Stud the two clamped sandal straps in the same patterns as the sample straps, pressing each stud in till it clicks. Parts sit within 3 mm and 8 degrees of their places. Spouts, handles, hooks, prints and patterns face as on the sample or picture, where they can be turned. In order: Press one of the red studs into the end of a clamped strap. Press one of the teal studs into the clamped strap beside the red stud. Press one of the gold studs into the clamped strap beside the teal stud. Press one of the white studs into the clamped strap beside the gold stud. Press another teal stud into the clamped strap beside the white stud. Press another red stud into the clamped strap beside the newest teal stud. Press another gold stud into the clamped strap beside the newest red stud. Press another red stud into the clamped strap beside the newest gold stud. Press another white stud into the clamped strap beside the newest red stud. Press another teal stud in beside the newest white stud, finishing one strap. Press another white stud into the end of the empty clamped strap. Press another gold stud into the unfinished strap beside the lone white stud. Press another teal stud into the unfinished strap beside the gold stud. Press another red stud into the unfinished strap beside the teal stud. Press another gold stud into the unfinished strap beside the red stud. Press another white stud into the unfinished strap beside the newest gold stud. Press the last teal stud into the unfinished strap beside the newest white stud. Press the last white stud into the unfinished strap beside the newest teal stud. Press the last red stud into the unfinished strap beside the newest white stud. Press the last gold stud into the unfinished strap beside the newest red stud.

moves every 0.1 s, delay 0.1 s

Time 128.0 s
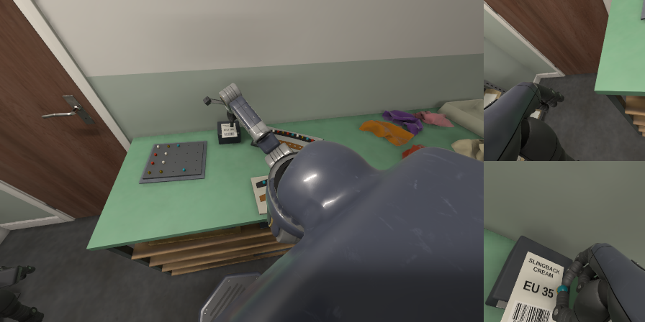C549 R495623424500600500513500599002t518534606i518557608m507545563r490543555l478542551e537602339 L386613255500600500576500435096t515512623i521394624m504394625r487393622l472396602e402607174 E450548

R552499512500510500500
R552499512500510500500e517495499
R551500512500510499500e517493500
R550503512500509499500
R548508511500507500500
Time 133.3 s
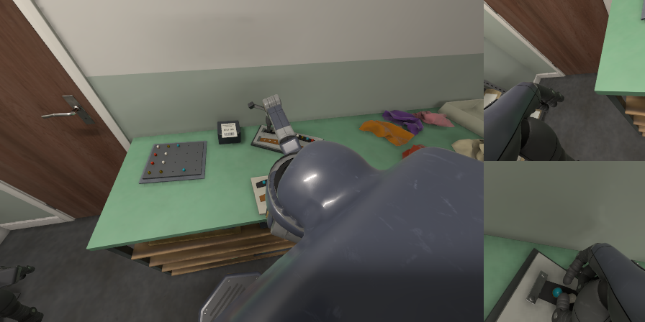C549 R538633435500600500534500594005t517532606i518561607m507544566r490542558l478541552e549603336 L386613255500600500576500435096t515512623i521394624m504394625r487393622l472396602e402607174 E450548

R480463488500492500500m500499507r500498506l501498506e505493503
R469472481500491500500i500501500m500500506r500499504l501500504
R461484477500490500500l500500503
R457494474499490500500r500500502l500500502
R456499474499489500500r500500502
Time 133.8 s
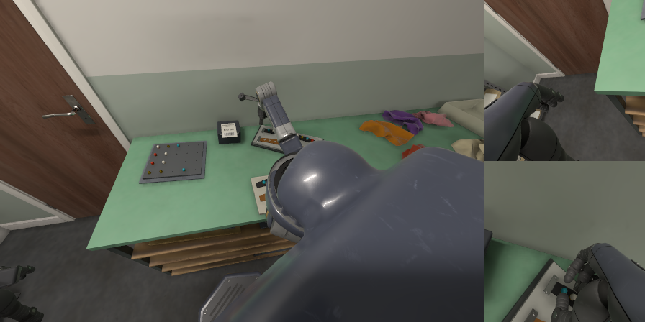C549 R521623425501600500518500598006t517532606i518562607m507543573r490541563l478540558e548604335 L386613255500600500576500435096t515512623i521394624m504394625r487393622l472396602e402607174 E450548

R457500474500489501500m500500501r500500502
R457500474500489501500r500500502l501500501e493508497
R457500474499488500500e493505499
R457500474499488500500r500499501l500499501e489505499
R456499475500489500500l500499501e488504500
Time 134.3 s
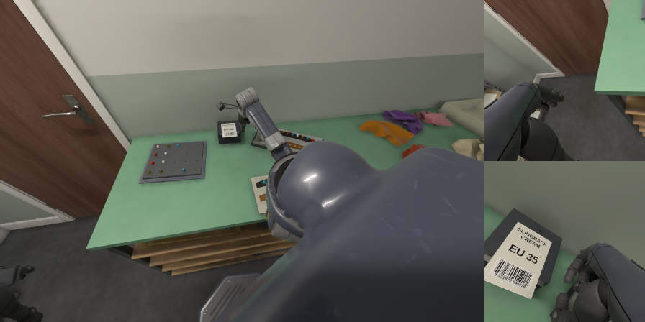C549 R494623410500600500494500600006t517532606i518562607m507543574r490540566l478539559e543609332 L386613255500600500576500435096t515512623i521394624m504394625r487393622l472396602e402607174 E450548

R456499474500489500500
R457500474500489501500
R457500475500489501500
R457499475499489500500
R457499474499490500500e484497506
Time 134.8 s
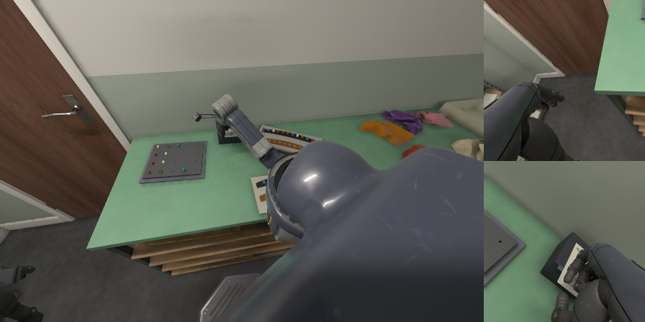C549 R472623397500600500475500597006t517532606i518562607m507543574r490540566l478539560e535611333 L386613255500600500576500435096t515512623i521394624m504394625r487393622l472396602e402607174 E450548

R457500474500491500500e484497505
R459505476500491500500e482500502
R461513477500492501500e482503499
R471524482e488508493
R482531488
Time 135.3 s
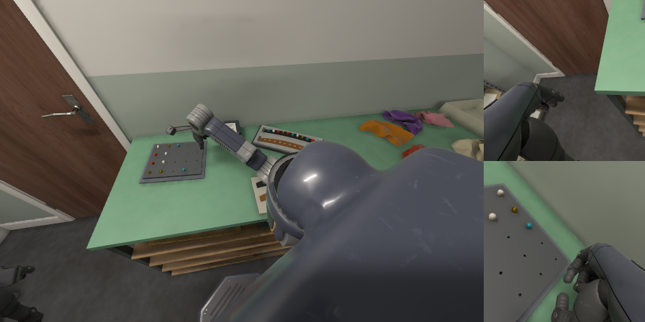C549 R450629385500600500461500592006t517532606i518562607m507543574r490540566l478539560e527612333 L386613255500600500576500435096t515512623i521394624m504394625r487393622l472396602e402607174 E450548

R491528494
R497520497
R501510499
hold
hold
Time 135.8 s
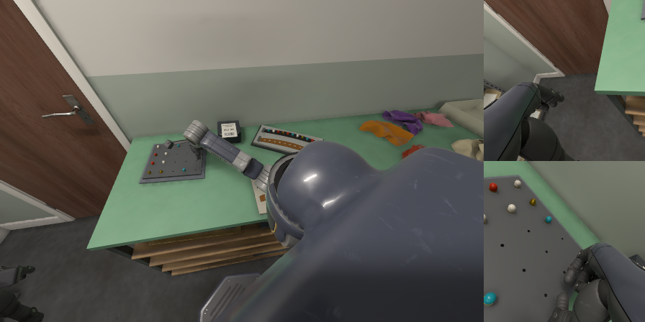C549 R448639383500600500461500592006t517532606i518562607m507543574r490540566l478539560e526615330 L386613255500600500576500435096t515512623i521394624m504394625r487393622l472396602e402607174 E450548

hold
B503503500
B510511500
B520522500
B528533500
B534539500
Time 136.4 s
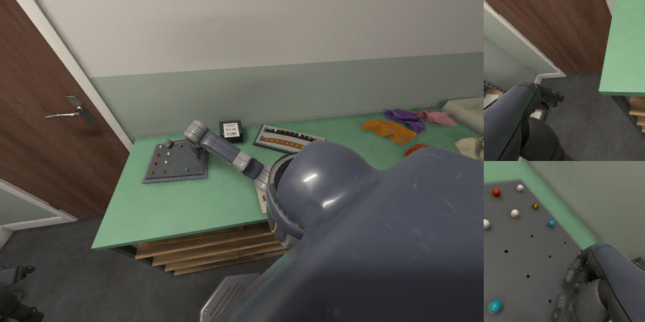C549 R446639383499600499461500592006t517532606i518562607m507543574r490540566l478539560e520615329 L385612255500600500576500435096t515512623i521394624m504394625r487393622l472396602e397607173 E450548

B537542500
B536540501
R503499500500500500500 B530535500
B522526500
B513515500
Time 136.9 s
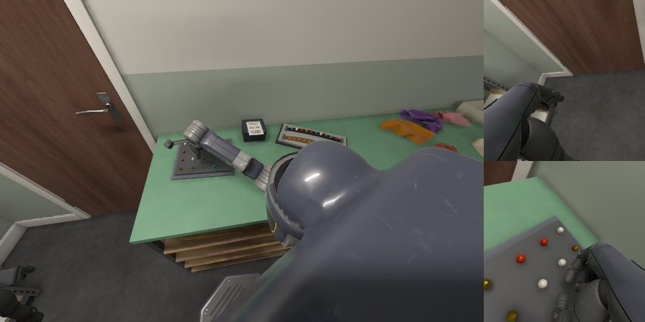C549 R448639383501600500461500592006t517532606i518562607m507543574r490540566l478539560e528615330 L387614255501600500576499435096t515512623i521394624m504394625r487393622l472396602e404607174 E450548

hold
hold
hold
hold
hold
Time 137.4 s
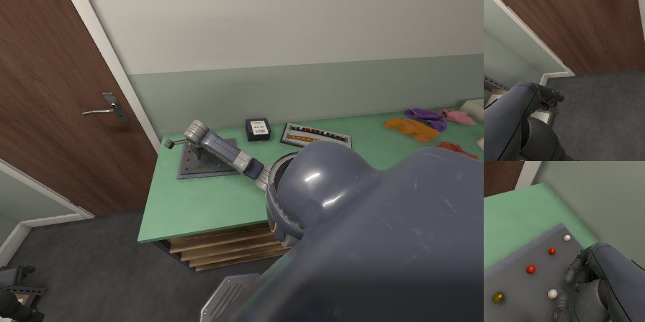C549 R447639383500600500461500592006t517532606i518562607m507543574r490540566l478539560e525615329 L386613255500600500576500435096t515512623i521394624m504394625r487393622l472396602e401607174 E450548

hold
hold
hold
hold
hold
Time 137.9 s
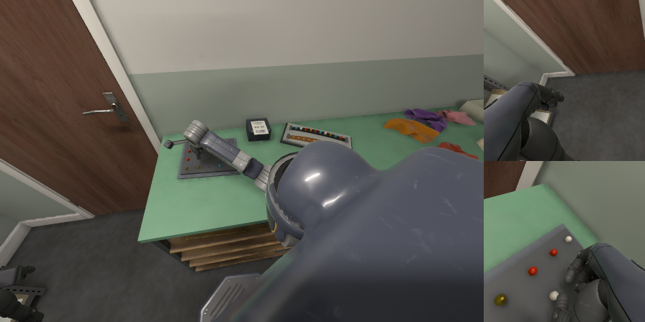C549 R448639383500600500461500592006t517532606i518562607m507543574r490540566l478539560e526615330 L386613255500600500576500435096t515512623i521394624m504394625r487393622l472396602e402607174 E450548

R502508499
R503515498
R502515498
R501510499t500504500i500496500
R501506499t500505500
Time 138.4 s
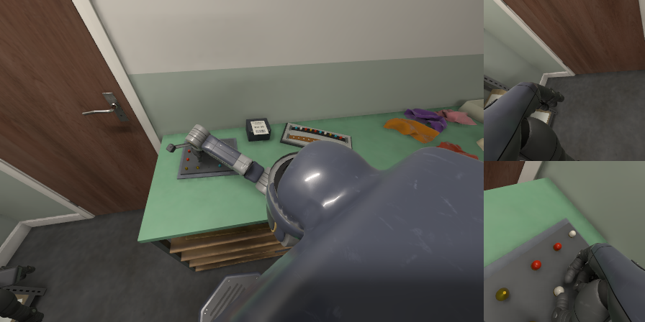C549 R448645383500600500461500592006t517532606i518562607m507543574r490540566l478539560e527618327 L386613255500600500576500435096t515512623i521394624m504394625r487393622l472396602e402607174 E450548

R501503499i500496500
Ri500495500
R500500500t500498500i500499500
Rt501501498i501497498m500500498r500501499l501501498
Rt501505497i501495497m500500497r500500497l501500497
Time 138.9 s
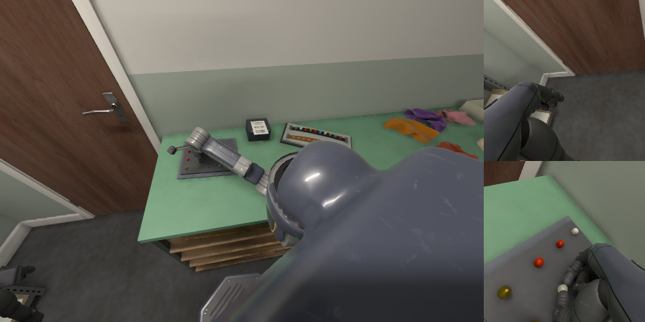C549 R448646383500600500461500592001t517534606i518558608m507543574r490540566l478539560e527618327 L386613255500600500576500435096t515512623i521394624m504394625r487393622l472396602e402607174 E450548

Rt501506497m500500497l501500497
Rt501507497i501494497m500500497r500500497l501500497
Rm500500497r500500497
Rm500500497r500500497l500500498
Rm500500497r500500497l500500498
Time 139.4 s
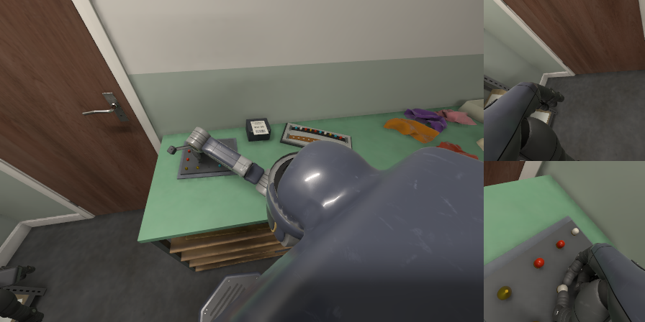C549 R448646383500600500461500592001t518534606i519558607m507543569r490540561l479539555e527618327 L386613255500600500576500435096t515512623i521394624m504394625r487393622l472396602e402607174 E450548

hold
R501501500m500500497r500501497l500501498
hold
hold
R501491499m500501498r499501499l500501499
R504481500
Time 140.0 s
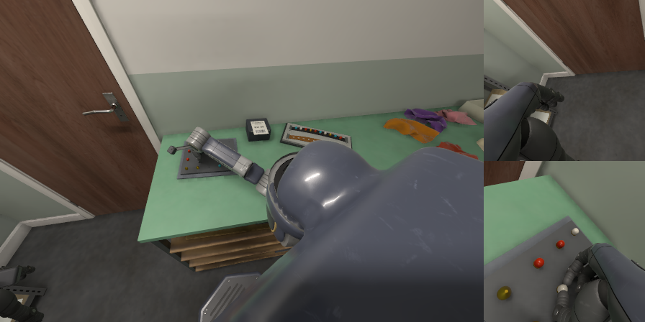C549 R448643383500600500461500592002t518534606i518558607m507544564r490541557l478541552e527618327 L386613255500600500576500435096t515512623i521394624m504394625r487393622l472396602e402607174 E450548

R517475501500502500500
R533475502500505500500m500501499r500502499l500501499
R545484504500506500500e523504493
R552494504500506500500e527507486
R554498504500506500500e525510481
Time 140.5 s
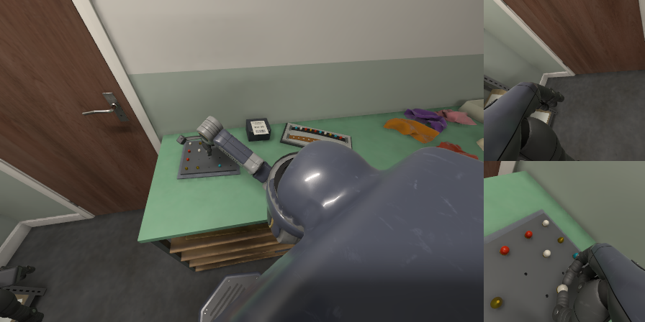C549 R467635385500600500469500595002t518534606i518558607m507545562r490543556l478542551e536619324 L386613255500600500576500435096t515512623i521394624m504394625r487393622l472396602e402607174 E450548

R554499505500507500500e522510480
R554500505500507500500
R554500505500507499500
R554499504500508499500
R554499504499508500500
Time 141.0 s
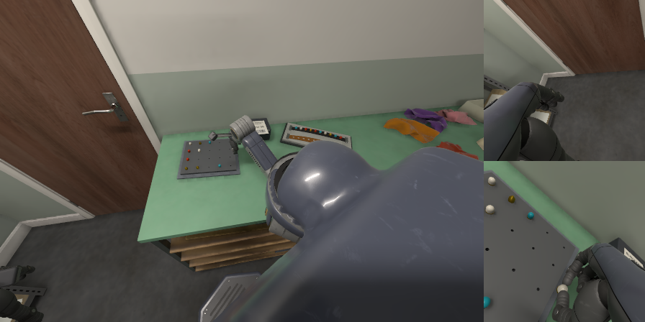C549 R497635388500600500483500598002t518534606i518558607m507545562r490543556l478542551e546624312 L386613255500600500576500435096t515512623i521394624m504394625r487393622l472396602e402607174 E450548

R554500505500508500500
R554500505500508500500e513501486
R553499505500508500500
R554499505500508499500
R554500504500508499500e500503492
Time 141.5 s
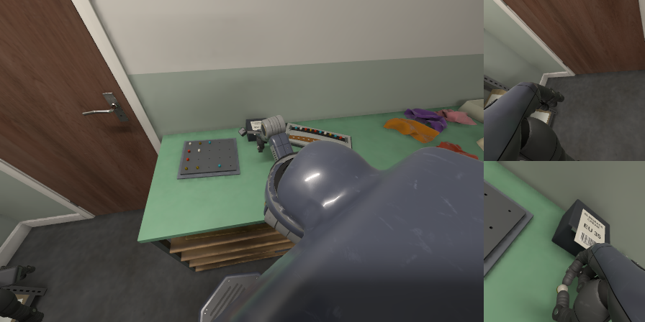C549 R530635391500600500499500600002t518534606i518558607m507545562r490543556l478542551e552626304 L386613255500600500576500435096t515512623i521394624m504394625r487393622l472396602e402607174 E450548

R553499504500509500500e493505495
R553500504500508500500e493503500
R554500505500508499500e498500502
R554499505500508499500e501497505
R554499504500508500500e504496507
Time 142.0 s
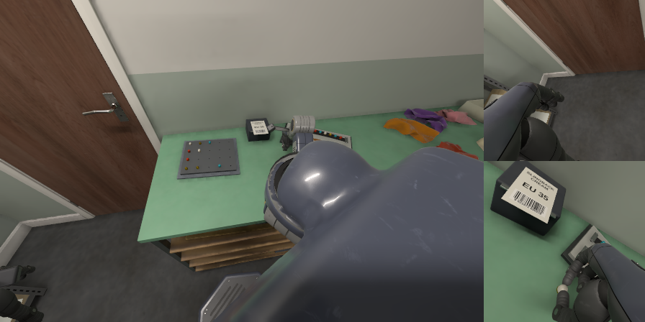C549 R560635394500600500515501599002t518534606i518558607m507545562r490543556l478542551e550626304 L386613255500600500576500435096t515512623i521394624m504394625r487393622l472396602e402607174 E450548

R554499504501508500500e505495509
R554499504501508499500e506493511
R553499504500507499500
R554499505500507499500e512488512
R554499504500507500500e511487514
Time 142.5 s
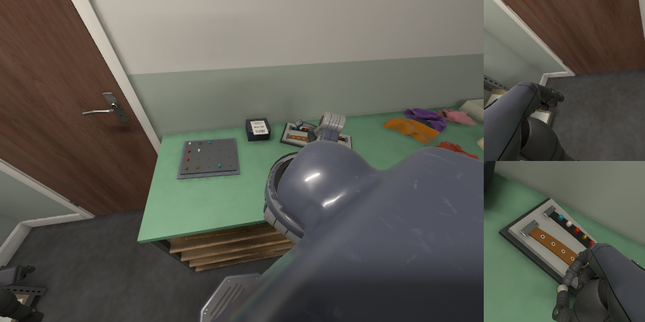C549 R590635397500600499529501596002t518534606i518558607m507545562r490543556l478542551e555622310 L386613255500600500576500435096t515512623i521394624m504394625r487393622l472396602e402607174 E450548

R553499504501506500500
R553499505501506499500
R554499504500506499500e517479514
R551501503e515477516
R545503504
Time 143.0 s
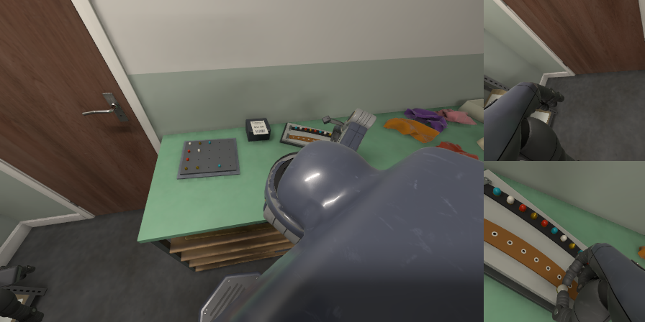C549 R617636399499600499537501593002t518534606i518558607m507545562r490543556l478542551e564610318 L386613255500600500576500435096t515512623i521394624m504394625r487393622l472396602e402607174 E450548

R533506503
R520508500
R508505499
hold
R500499499
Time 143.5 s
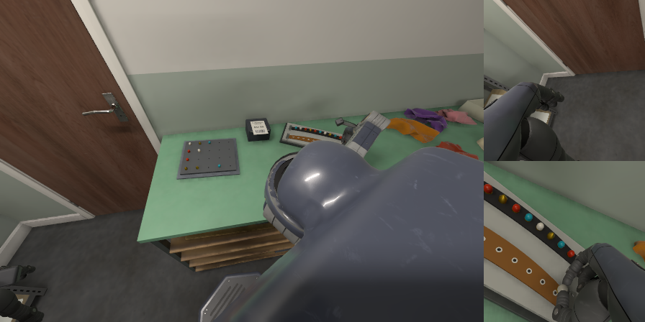C549 R627639400500600500537500593002t518534606i518558607m507545562r490543556l478542551e569605320 L386613255500600500576500435096t515512623i521394624m504394625r487393622l472396602e402607174 E450548

hold
R500500499
R502503499
R503507499
R502507499
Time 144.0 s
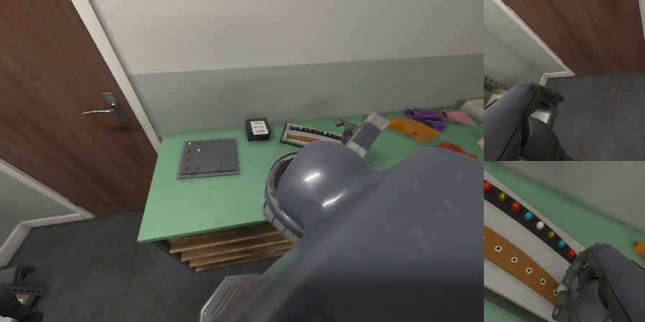C549 R627641400500600500537500593002t518534606i518558607m507545562r490543556l478542551e569605320 L386613255500600500576500435096t515512623i521394624m504394625r487393622l472396602e402607174 E450548

R501506499
R500505499
R500503499
R500502499
Rt500506498
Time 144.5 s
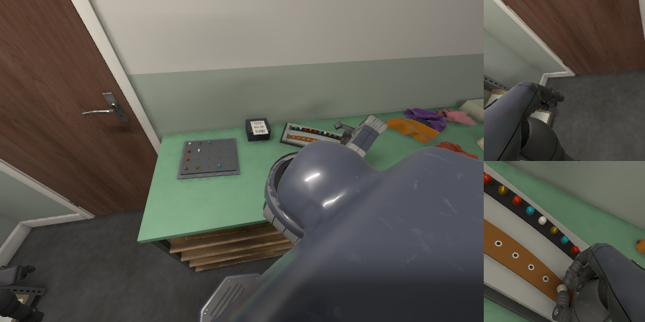C549 R628643400500600500537500593002t518534606i519557607m507545562r490543556l478542551e569605320 L386613256500600500576500435096t515512623i521394624m504394625r487393622l472396602e402607174 E450548

Rt500504499i501497499
Rt500503499m500500501
Rt500505498i500496498m500499502r500499502l501499502
R500501499t501509496i501492496m500499503
R500502499t502514492i502488493m500500501
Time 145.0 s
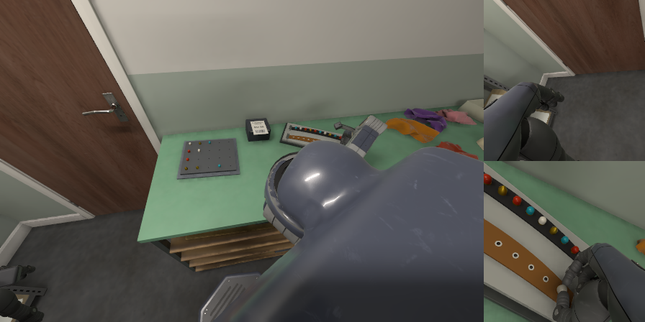C549 R628643400500600500537500593002t517534606i519557607m507544565r490542558l478541553e569605320 L386613256500600500576500435096t515512623i521394624m504394625r487393622l472396602e402607174 E450548

R500503499t502516491i503486492r500501499l500500499
Rt502518489i502485490m500501498
R500504499t503520488i501483489l500501499
R500505499t504522486i504481487r500500499
R500507499
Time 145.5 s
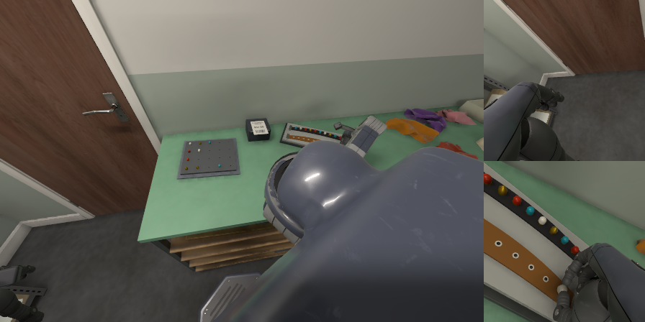C549 R628643401500600500537500593002t517534606i519557608m507545563r490543557l478542551e569605320 L386613256500600500576500435096t515512623i521394624m504394625r487393622l472396602e402607174 E450548

R500508499
R500510499
R500512499
R500514499
R500516499
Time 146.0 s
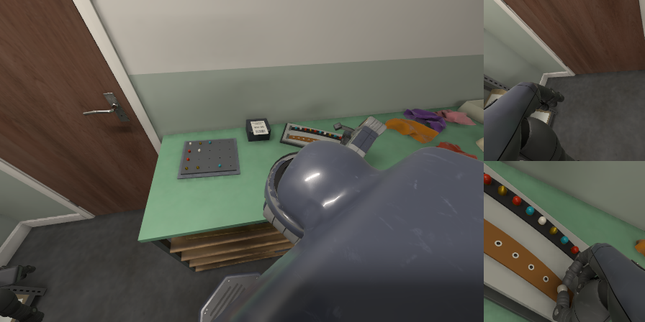C549 R628644401501600501537499593002t517534606i518557607m507545563r490543556l478542551e569605321 L386613256501600500576500435096t515512623i521394624m504394625r487393622l472396602e402607175 E450548

R500518499499500501500
R500520499
R500522499
R500524499
hold
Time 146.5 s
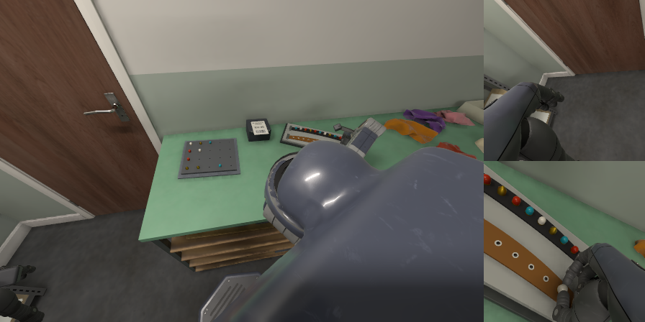C549 R629644402501600503537497593002t518534605i519558607m507545563r490543556l478542551e570606321 L386614256501600500576500435096t515512623i521394624m504394625r487393622l472396602e403607176 E450548

hold
R500525500
R500526500
R500526500
R500527500
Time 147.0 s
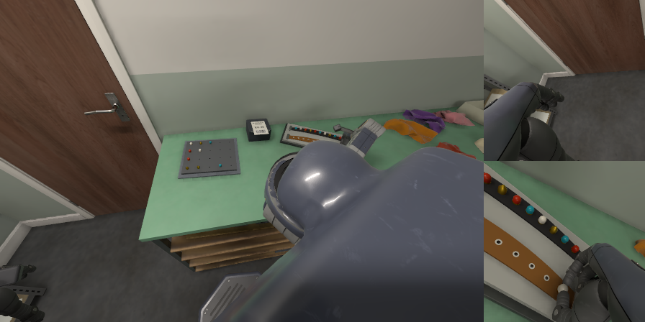C549 R629645402501600503537497593003t518534605i519558606m507545563r490543556l478542551e570605322 L387614257501600500576500435096t515512623i521394624m504394625r487393622l472396602e403607177 E450548

R500528500
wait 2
R500519500t501512495i502489496
R500511500t500500501i500499500
R500505500t500498500i500501500
R499498500i500502500
